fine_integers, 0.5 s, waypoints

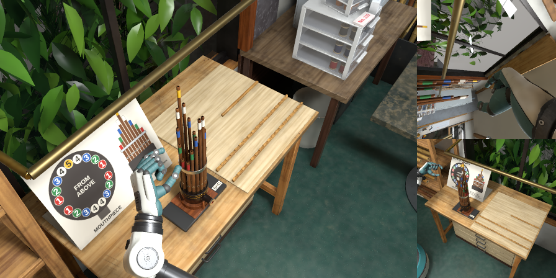R 429 -484 414, -25 -97 0, 80 -20 57, 24, tips 15 20 125, 15 75 125, 6 44 74, -10 40 66, -21 39 60. Base. Camera 139 -11 1136, 24 -60 -76, -93 -37 0
42895,-48447,41410,15470,5779,-9456,2440,1538,1972,12477,1524,7454,12550,639,4370,7416,-997,3988,6572,-2110,3918,5971,0,0,0

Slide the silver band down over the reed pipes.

done
